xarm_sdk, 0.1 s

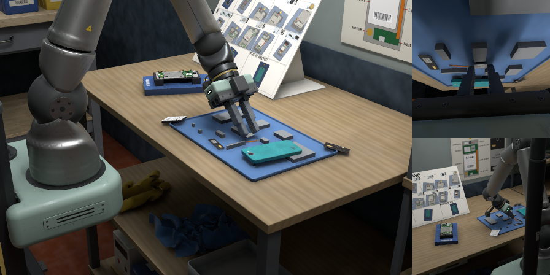R 422 -131 25, 5 -66 -75, 100 8 0, 21. Camera -277 -1045 531, 49 77 -42, 84 -54 0
arm.set_servo_cartesian([422.1, -130.8, 25.3, -179.9, 41.2, 94.5])
arm.set_gripper_position(163)

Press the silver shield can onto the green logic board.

arm.set_servo_cartesian([424.1, -119.9, 51.5, -181.4, 39.2, 90.5])
arm.set_gripper_position(130)
